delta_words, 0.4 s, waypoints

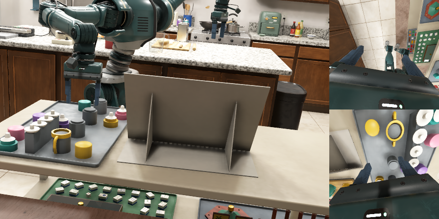R -230 342 1148, -1 100 1, -100 -1 -3, 77. L 288 184 1960, 0 100 0, -47 0 -88, 110. Base. Camera 494, 2 29 96, 100 -8 0

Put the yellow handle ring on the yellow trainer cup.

R left 48 down 17 near 63 cw 8 L right 0 B500500500
